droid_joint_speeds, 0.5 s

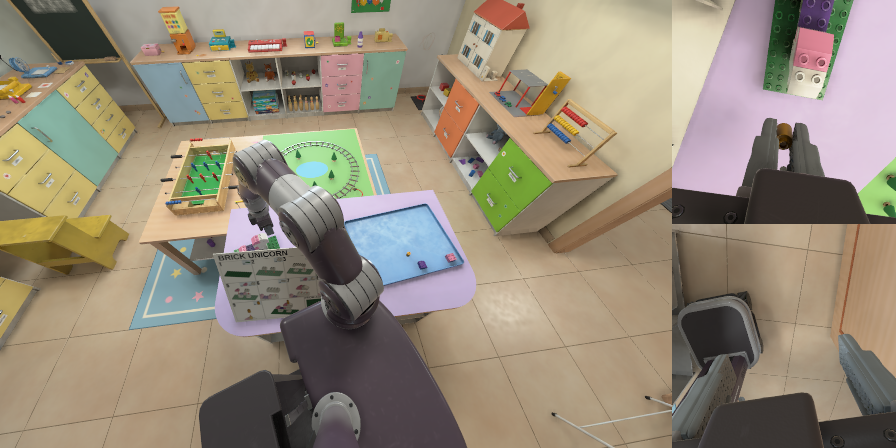R joints 43 17 30 101 0 31 -43, 321 -432 1032, 0 0 -100, 0 -100 0, 94. L joints 107 43 31 74 1 33 72, -67 611 926, 1 -1 -100, 1 100 -1, 14. Torso joints 812. Base. Head 65 56. Camera -30 66 1676, 24 51 -83, 91 -42 0

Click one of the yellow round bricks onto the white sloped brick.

[0.00, 0.00, 0.00, 0.00, 0.00, 0.00, 0.00, 0.00, 0.15, 0.21, -0.09, -0.21, 0.00, 0.09, -0.15, 1.00, 0.000, 0.000, 0.000, 0.000, 0.00, 0.00]
